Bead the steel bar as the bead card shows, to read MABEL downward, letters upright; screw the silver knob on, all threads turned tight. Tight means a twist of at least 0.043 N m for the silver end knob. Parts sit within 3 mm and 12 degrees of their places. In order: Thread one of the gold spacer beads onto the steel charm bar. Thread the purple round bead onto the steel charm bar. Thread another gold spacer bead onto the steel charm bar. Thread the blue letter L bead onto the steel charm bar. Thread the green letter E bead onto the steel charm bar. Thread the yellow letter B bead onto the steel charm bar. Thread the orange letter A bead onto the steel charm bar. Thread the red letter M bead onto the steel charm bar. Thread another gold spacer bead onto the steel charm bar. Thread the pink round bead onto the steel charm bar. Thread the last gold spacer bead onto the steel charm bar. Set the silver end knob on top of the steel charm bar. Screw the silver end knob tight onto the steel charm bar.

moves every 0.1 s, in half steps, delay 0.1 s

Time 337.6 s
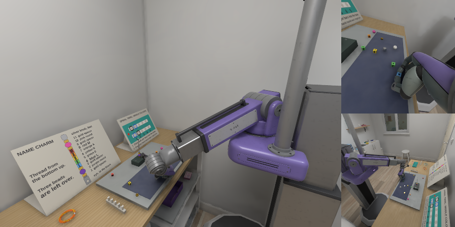C517 R485642429472592527570500571000t517535604i519559604m507534580r492530572l482531565e504589401

R452436553
R444432563502496501500
R441430566502494501500
R440426568502488501500
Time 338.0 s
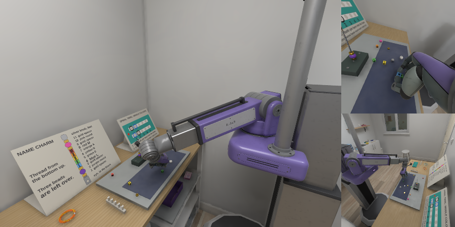C517 R476631438472592526569500572000t517535604i519559604m507534580r492530572l482531565e497579409

R441424566500486500500
R444424565501482503500
R447428562501480503500
R456436555502478501500
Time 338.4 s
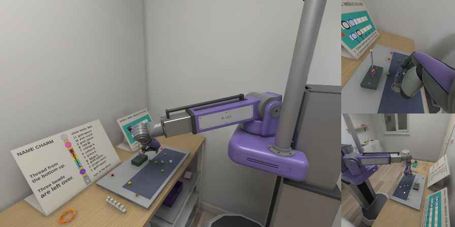C517 R466618449471593524564500577000t517535604i519559604m507534580r492530572l482531565e489568419

R460446548502478501500
R467456541501478503500
R471468534501482503500
R478480526501488503500
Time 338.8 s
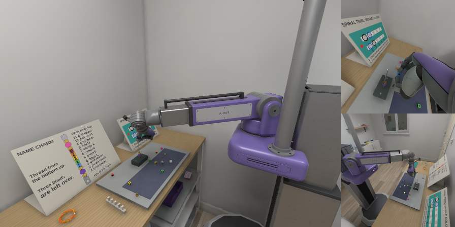C517 R456606460467592519551500586000t517535604i519559604m507534580r492530572l482531565e487559427

R485492518502492501500
R494498511
hold
hold
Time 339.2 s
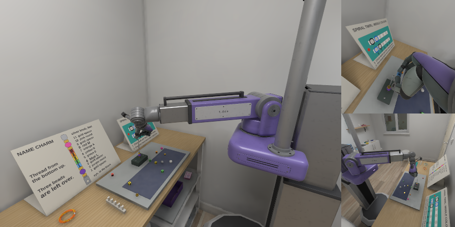C517 R453604463466592518545500589000t517535604i519559604m507534580r492530572l482531565e485557430

hold
hold
R496500505
R491502507
R489504509499502502500
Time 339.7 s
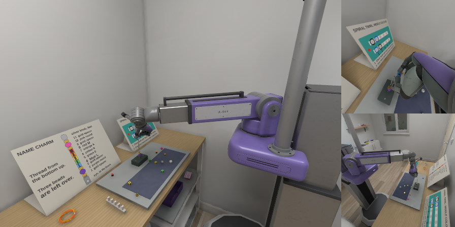C517 R452604464466592518545499589000t517535604i519559604m507534580r492530572l482531565e485557431

R491506507
R496506505
R499506504
R501506503
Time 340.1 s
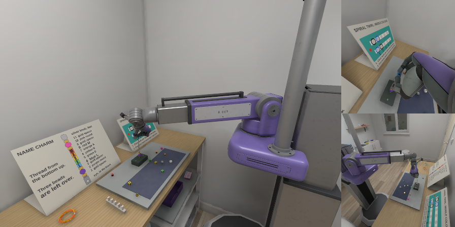C517 R450605465465592518546500589000t517535604i519559604m507534580r492530572l482531565e483559432

R502508501
R502508501
R502510501
R502518501
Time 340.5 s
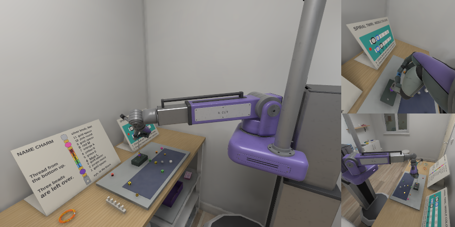C517 R450607465465592518546500589000t517535604i519559604m507534580r492530572l482531565e483560432

R502528501
R502544501
R502556501
R502566501
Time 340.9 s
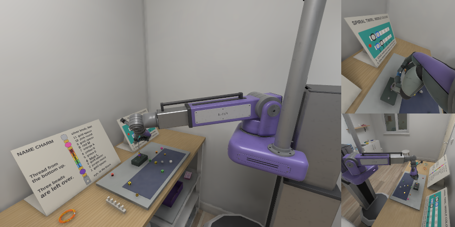C517 R450614465465592518546500589000t517535604i519559604m507534580r492530572l482531565e483565432

R502568501498500499500
R504560501
R502548501
R502536501
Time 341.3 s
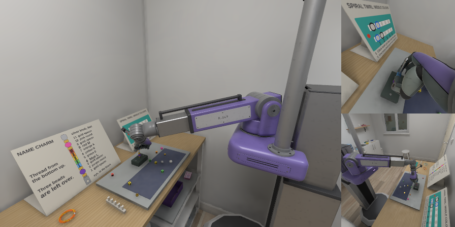C517 R450626465465592518546500589000t517535604i519559604m507534580r492530572l482531565e482575432

R502522501
R502510501i500499500
Rt500499500i500501500l499500500
Rl500500501
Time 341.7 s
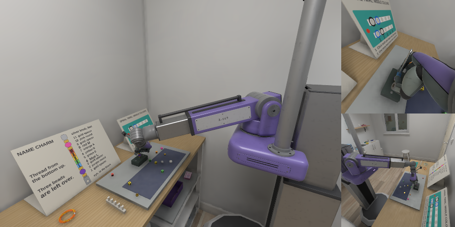C517 R450631465465592518546500589000t517535604i519559605m507534580r492530572l482531565e482580432

Rt500498500i500501500l501500500
Ri500501500l501500500
Rt500496500i499503501
Rt500494501i499507501m500501502r500500502l500500502
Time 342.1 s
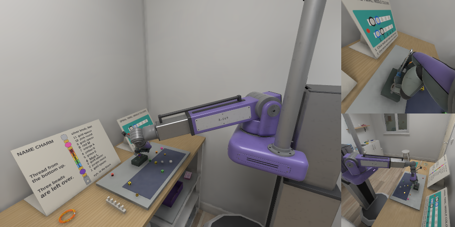C517 R450631465465592518546500589000t517533604i519560605m507534580r492530572l482531565e482580432

Rm500501503r500501503l500501504
Rt500498500m500501505
Rm500501504r500501503l501501503
Ri500501499r500501503
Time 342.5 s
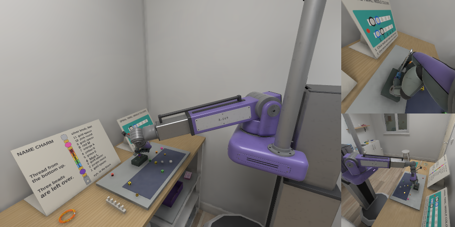C517 R450631465465592518546500589008t517528605i518567606m507535583r492530575l482532568e482580432

Rm500501502l500500502
Rl500500502
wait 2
R510502497501494498500
R519504494499486496500
R529506491496474492500
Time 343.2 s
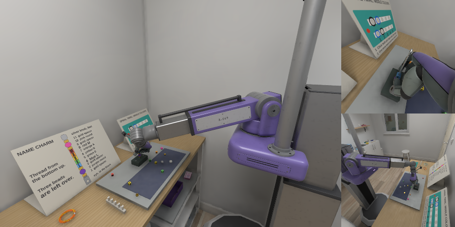C517 R450631465465592517545500589009t518528604i518568605m507536587r492531578l482532571e483580432

R536510493495466490500
R546514497494456485500
R550518502496452482500
R547518506498450482500
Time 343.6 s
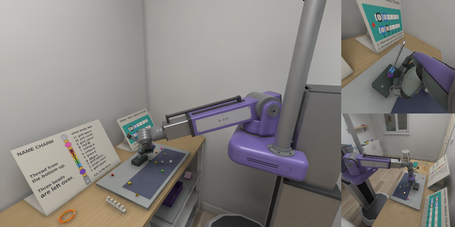C517 R457633463469595508526500597009t518528604i518568605m507536587r492531578l482532571e493580433

R543518511499454485500t500502500i500499500
R538518513500462487500
R531516513499470489500t500502499i500498499m500499497r500499497l501500498
R521514507501478492500t500501500i500498500m499500500r499500500l500501500
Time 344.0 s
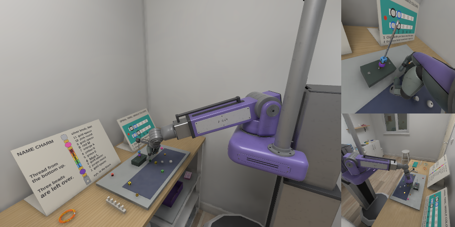C517 R465637464479598499495500600007t518530604i518567605m507536587r492531578l482532571e505582438

R515512505499486496500t500501499m500500499r500500499l501500499
R509506505501492498500i500499500m500499498r500499497l501500498
R505502504t500499500m500500501r500500501l500500501
Rt500501500i500498499m500500499r500500499l501500500
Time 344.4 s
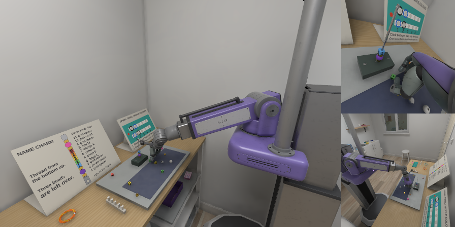C517 R468640465483598497484500599005t518531603i518565605m507536585r492531577l482532569e509583440

Rt500500501i500499500m500501502r500501502l500501502
hold
R500500500i500501501
R498508499500502500500l500500501
R494516500500504500500
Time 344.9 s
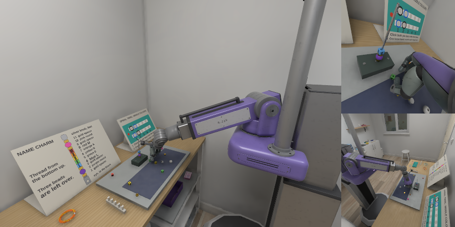C517 R468640465483598497484500599004t517531604i518565605m507536586r492532578l482533570e509583440

R492520499
R494520500
R496518499
R498514499
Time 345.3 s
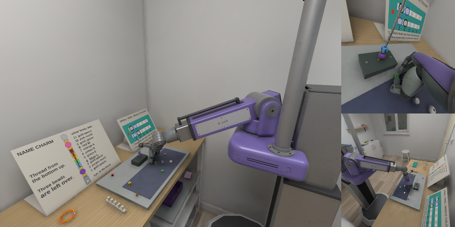C517 R467644465483598498485500599005t517531604i518565605m507536586r492532578l482532571e507586439

R500508500
hold
hold
Rt500502500i500498500
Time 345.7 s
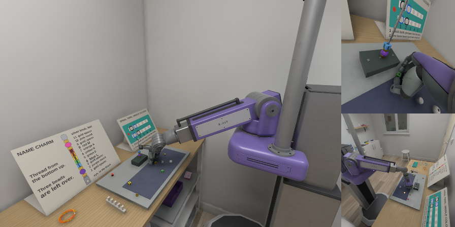C517 R466646465483598498485500599005t517531604i518565605m507536586r492532578l482532571e506588439

Rt500505500i500495499
hold
Ri501495499
Ri501495499
Rt500498500i500499500
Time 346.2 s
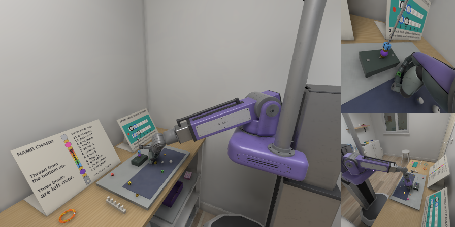C517 R466646465483598498485500599000t517535604i519560605m507536586r492532578l482532571e506588439

Rt500499499i500499499m500499498r500499497l501500498
R502500501m500499496r500499496l501499497
Rt500503499i500497499m500498496r500499496l501499496
Rm500499496r500499496
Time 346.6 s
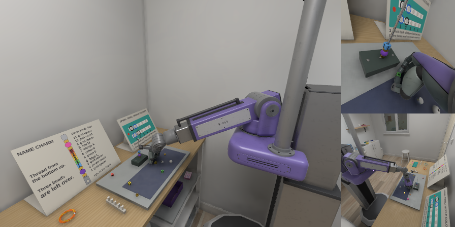C517 R466646465483598498485500599000t517534604i519559604m507536585r492531577l482532569e506588439

Rm500499497r500499496l501500498
hold
Rl501500499
hold
R501492503498504499500
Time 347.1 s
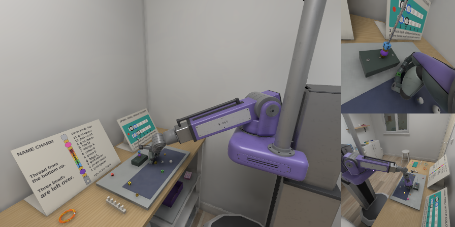C517 R466646465483598498485500599000t517535604i519559604m507534580r492530573l482531565e506588439

R501480503498506499500
R500460500500514500500
R500440500500520500500
R494418498500532500500
